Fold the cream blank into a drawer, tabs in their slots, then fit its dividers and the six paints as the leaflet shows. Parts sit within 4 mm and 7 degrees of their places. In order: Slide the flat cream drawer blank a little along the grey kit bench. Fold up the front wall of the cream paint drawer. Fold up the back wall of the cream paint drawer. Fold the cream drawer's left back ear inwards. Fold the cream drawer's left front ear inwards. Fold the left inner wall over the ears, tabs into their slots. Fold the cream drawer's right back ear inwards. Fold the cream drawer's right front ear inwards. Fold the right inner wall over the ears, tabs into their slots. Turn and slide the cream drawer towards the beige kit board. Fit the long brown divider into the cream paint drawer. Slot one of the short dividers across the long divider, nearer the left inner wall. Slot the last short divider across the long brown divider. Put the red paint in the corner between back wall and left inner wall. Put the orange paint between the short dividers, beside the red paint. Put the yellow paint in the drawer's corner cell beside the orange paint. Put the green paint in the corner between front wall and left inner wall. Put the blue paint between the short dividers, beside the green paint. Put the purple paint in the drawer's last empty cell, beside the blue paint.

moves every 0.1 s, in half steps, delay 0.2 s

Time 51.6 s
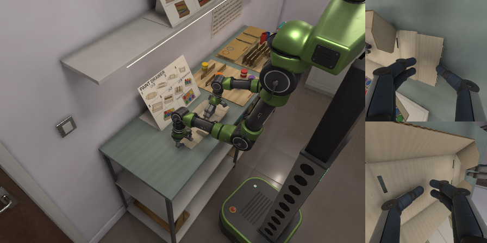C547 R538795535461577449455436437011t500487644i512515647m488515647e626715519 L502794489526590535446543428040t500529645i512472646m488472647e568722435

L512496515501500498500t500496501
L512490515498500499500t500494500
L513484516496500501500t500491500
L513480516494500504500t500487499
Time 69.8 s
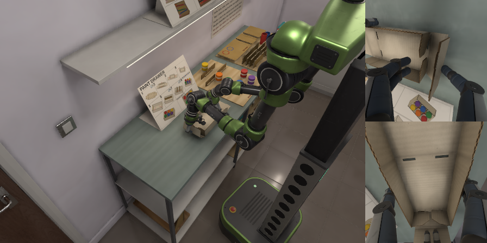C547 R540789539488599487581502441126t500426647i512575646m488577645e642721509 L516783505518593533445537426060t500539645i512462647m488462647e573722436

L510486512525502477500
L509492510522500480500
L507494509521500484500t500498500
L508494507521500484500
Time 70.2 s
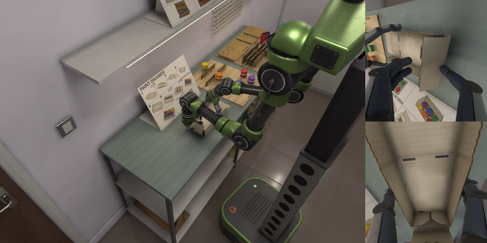C547 R540789539488599487581502441126t500426647i512575646m488577645e642721509 L517779508534582546451557434055t500536646i512464647m488463647e571722436

L506494507521500484500
L506494507521500484500t500501500
L506492507521500484500
L508488507527500480500
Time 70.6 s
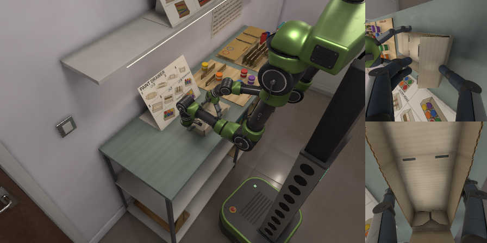C547 R540789539488599487581502441126t500426647i512575646m488577645e641721509 L519777509541572555457569442054t500535646i512464647m488463647e571722435

L508484507532500478500t500501500
L507486509534500476500
L509492510529500479500
L507498509521500484500
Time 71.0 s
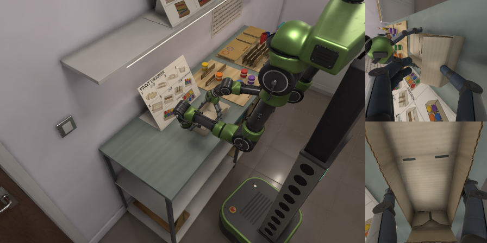C547 R540789539488599487581502441126t500426647i512575646m488577645e642721509 L520774511550555567467583456058t500539646i512464647m488464647e570722434

hold
Lt500494500
Lt500493500
Lt500492500
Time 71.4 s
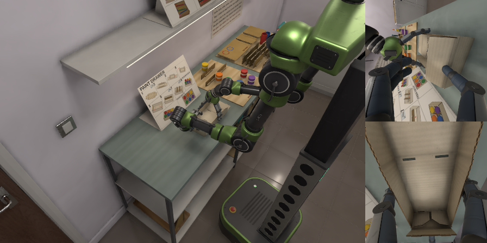C547 R540789539488599488581502441126t500426647i512575646m488577645e642721509 L520774511553547571472589463061t500541645i512464647m488464647e569722434

hold
L508500507t500498500i500505500m500504500
L507496505t500499500m500505500
L506492502t500499500i500506500m500505500
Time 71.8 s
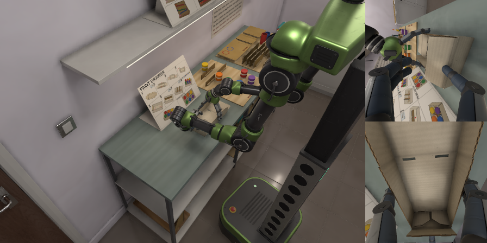C547 R540790539488599487580502441126t500426647i512575646m488577645e642721509 L520774511553547571472588462060t500541645i512464647m488464647e569722434

L506498507503500497500t500499500i500505500m500505500
L511506510506500496500t500496500i500502499m500502499
L513516516508500495500t500492500i500504499m500503499
L517526519508500495500t500492500
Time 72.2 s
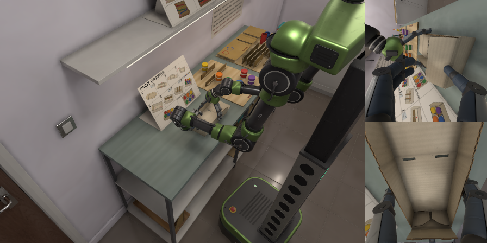C547 R540789539488599487580502441126t500426647i512575646m488577645e642721509 L520773511553546571473589463058t500545645i512470647m488469647e569722434

L520530522506500496500
L523532525500500500500
L523532525488500509500
L523532525479500516500
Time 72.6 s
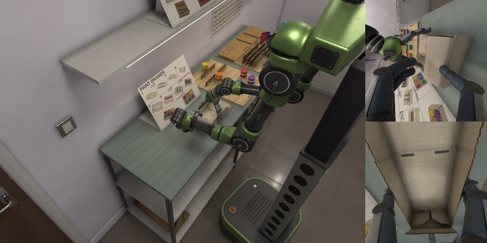C547 R540790539489599488580502440126t500424646i512576646m488577645e642721509 L521776513553544572474590465043t500532643i512473646m488471646e568722434

L520530520477500517500t500501502i500504500m500506500
L516526514480500514500t500502502i500505499
L513524511488500509500t500502502m500506499
L511514510497502501500t500508505i500497501m500497501
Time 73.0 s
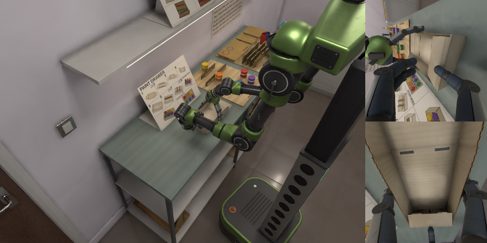C547 R540790539489599487580502440126t500424646i512576646m488577645e641721509 L522779515549557566466582454032t500523642i512474646m488473646e570722435

L506488502509502493500t500512506i500495501m500496501
L497462490518500485500t500515507
L477464464520500486500t500514505
L456478435514500490500t500510503
